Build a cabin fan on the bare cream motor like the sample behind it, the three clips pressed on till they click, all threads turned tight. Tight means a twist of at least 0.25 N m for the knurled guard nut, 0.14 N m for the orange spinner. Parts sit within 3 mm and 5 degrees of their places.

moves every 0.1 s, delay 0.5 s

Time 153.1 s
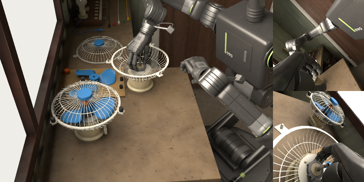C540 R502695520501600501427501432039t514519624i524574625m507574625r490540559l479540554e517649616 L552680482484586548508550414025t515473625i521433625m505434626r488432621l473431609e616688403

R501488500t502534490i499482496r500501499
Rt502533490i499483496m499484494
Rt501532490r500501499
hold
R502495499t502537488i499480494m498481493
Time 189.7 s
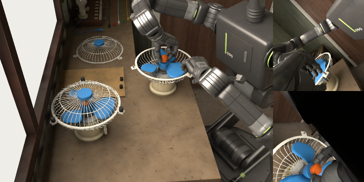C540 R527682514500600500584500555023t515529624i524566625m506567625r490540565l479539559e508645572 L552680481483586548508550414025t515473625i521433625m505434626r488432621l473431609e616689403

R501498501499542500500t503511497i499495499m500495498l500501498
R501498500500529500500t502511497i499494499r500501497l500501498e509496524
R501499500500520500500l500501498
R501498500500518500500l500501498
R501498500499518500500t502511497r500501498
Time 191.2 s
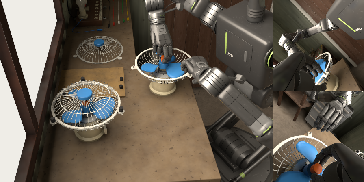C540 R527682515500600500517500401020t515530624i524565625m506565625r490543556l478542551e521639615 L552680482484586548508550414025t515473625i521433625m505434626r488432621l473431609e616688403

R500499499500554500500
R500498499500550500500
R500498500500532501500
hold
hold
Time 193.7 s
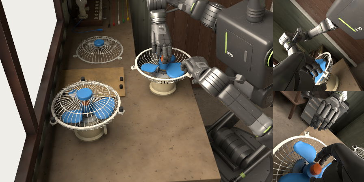C540 R527682515500600501525501403036t515521625i524572625m506572626r490540565l478539558e516648613 L552680482484586548508550414025t515473625i521433625m505434626r488432621l473431609e616688403

R502499500500444501500e494495451
R501499500500446501500
R501500500500446500500e500492456
R500500500500455500500e506475470
R501499501501473501500
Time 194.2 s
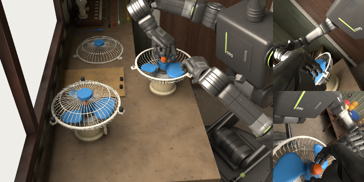C540 R527682515500600500593500464036t515521625i524572625m506572626r490540566l479539559e508652594 L552680482484586548508550414025t515473625i521433625m505434626r488432621l473431609e616688403

R501498502500491501500
hold
hold
hold
hold
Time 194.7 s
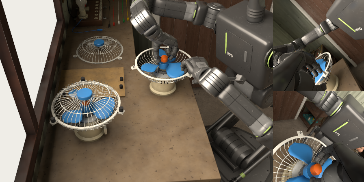C540 R527682514501600500586500552036t515521625i524572625m506572626r490540566l479539559e507648572 L552680481484586548508550414025t515473625i521433625m505434626r488432621l473431609e616688403

Rt500506500i500496500m500495500
R500499500500501501500t500512500i500490500m500489500
R500499500500503500500t500504499i500499500m500498499
R500499500500509500500t501508498i499496499m500496498r500500498l500500499
R501499501500525500500t501511497i499496499m500495498r500500497l500500497e500498518
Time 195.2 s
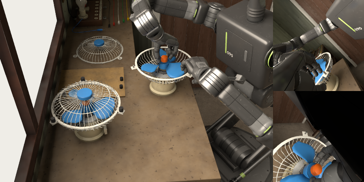C540 R527682514500600500581500558036t515521625i524572625m506572626r490540566l479539559e508645571 L552680481484586548508550414025t515473625i521433625m505434626r488432621l473431609e616688403

R501499502500542500500t501513497i499493499
R501499502500553500500t501509498i500495499m500495499r500500497l501500497e503496545
R501499502499555500500t501507498i500497499m500496499r500500497l501501498
R501499501499556500500t502508498l501501498
R501499501499555500500t502510497i499497499m500495498r500500497l500500498e512499550
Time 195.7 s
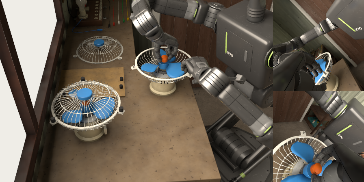C540 R527682514500600500586500551023t515529624i523567625m506567625r490540565l479539559e508645572 L552680481483586548508550414025t515473625i521433625m505434626r488432621l473431609e616688403

R501499501500555500500t502509498i499498500m499496499l500500498
R501499500500555500500r500501497l500500498e518493543
R501499500499555500500t502509498i499496499m499495498l500501498
R501499500499555500500t501508498i500497499m500496498r500501498e521487533
R501499500499553500500r500501498l500501499
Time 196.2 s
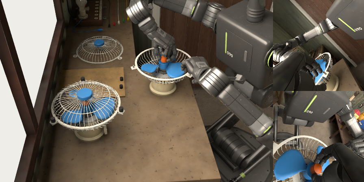C540 R527682515499600500596501473021t514529624i524565625m507566625r490540561l479540555e510644593 L552680482484586548508550414025t515473625i521433625m505434626r488432621l473431609e616688403

R501499499500550500500m500497499l500501499e519474513
R501499499500548500500r500501499
R501499499500547500500e515467495
R501499499500547500500t501509498m500496499r499502499
R500499499500548500500t502511497i499497499e502474475
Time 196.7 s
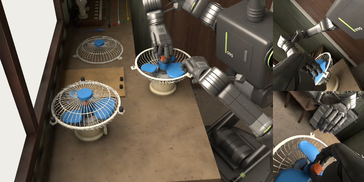C540 R527682515500600500525501403021t515530624i524566625m506565625r490541558l478541552e519641613 L552680482484586548508550414025t515473625i521433625m505434626r488432621l473431609e616688403

R500499499500550500500t502512497i499496499m500495498e494479464
R500499499500553500500
R500499499500550501500
R500499499500533501500
hold
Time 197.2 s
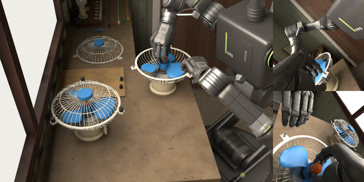C540 R527682515500600500446501416021t514529624i524565625m506565625r490542556l478542551e527626614 L552680482484586548508550414025t515473625i521433625m505434626r488432621l473431609e616688403

hold
R500499501500500500500
hold
hold
hold
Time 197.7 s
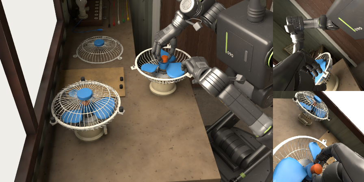C540 R528682514500600499404500472020t514529624i524564625m506565624r490543556l478542551e527614596 L552680481484586548508550414025t515473625i521433625m505434626r488432621l473431609e616688403

hold
Rt502507498i500498499m500498499
Rt500501500i500499500m500499500
Rt500499500i500501500m500501500
Rt500499500i500502500m500502500
Rt500499500i500503500m500503500
Rt500498500i500503500m500503500
Rt501494499i500505500m500505500r500499502l500499501
Rt501494500r500498506l500499503
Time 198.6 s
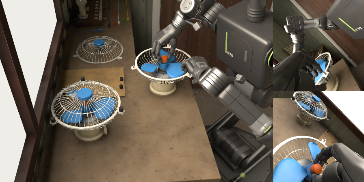C540 R527682515500600499404499473022t514528624i524564625m506565625r490543556l478542551e527614595 L552680481484586548508550414025t515473625i521433625m505434626r488432621l473431609e616688403

Rt501497500i500504501r500499504l501497504
Rm500501501r501497504l501498505
Rr501498504l500500503
Rl500500503
Rr500500502l500500503
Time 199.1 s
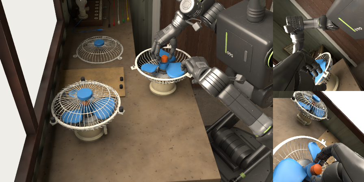C540 R527682514500600499404500473032t514523624i524569625m506570625r490542557l478541552e527614595 L552680481484586548508550414025t515473625i521433625m505434626r488432621l473431609e616688403

Rr499501502
hold
hold
Rr500500501
R500498500501499500500l501500500
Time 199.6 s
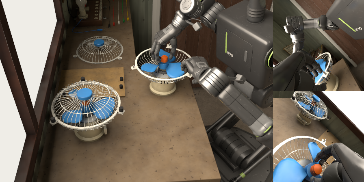C540 R527682514500600499404500473036t515521624i524572626m506572626r491539564l478539558e527614595 L552680481484586548508550414025t515473625i521433625m505434626r488432621l473431609e616688403

R500498500501496500500
R500498500500491500500
R501499501500476500500
R501499501500459500500e492532541
R500499502500450500500
R500499502499449500500
R500499501500450500500e494537529
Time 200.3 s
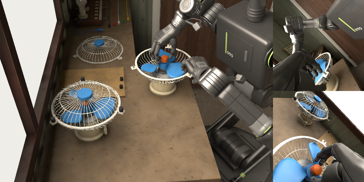C540 R527682514500600500405500469036t515521624i524572626m506572626r490540566l479539559e527614595 L552680481483586548508550414025t515473625i521433625m505434626r488432621l473431609e616688403

R500499500500450500500e491536516
R500498499500451500500e484541504
R500500500499450500500e481543496
R500500501500447500500
R500499501500446500500
